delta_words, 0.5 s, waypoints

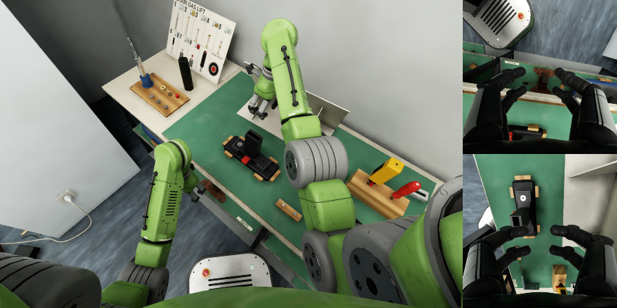R 113 557 496, -1 100 0, 66 0 75, 30, tips 18 -23 130, 18 23 130, -18 23 130, -18 -23 131. L -150 735 275, 0 100 0, -84 0 54, 46, tips 18 31 147, 18 -31 147, -18 -31 147, -18 31 146. Base. Camera 817, 0 86 50, 100 0 0

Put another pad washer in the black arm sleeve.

R right 186 up 16 near 69 tipaway 3 ccw 15 tipright 1i500500500m500499500r500500500 L right 0 tipaway 0 open 1t500500500i500499500m500499500r500501500 B500500500
